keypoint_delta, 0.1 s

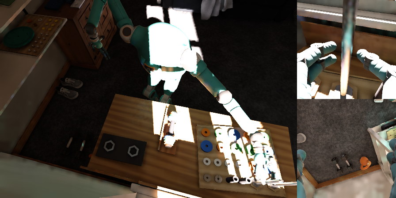R -421 991 953, -1 100 1, 83 1 -56, 126, tips 0 -75 146, 12 74 147, -12 74 147. L 606 1040 43, 6 18 -98, -100 -1 -6, 32, tips 0 25 146, 12 -24 147, -12 -24 147. Base. Camera 1181, -4 88 48, 100 4 0

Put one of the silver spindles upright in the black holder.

Rt500500500i500500500m500500500 L500500500506500501494500500t500495500i500504500m500504500 B500500500
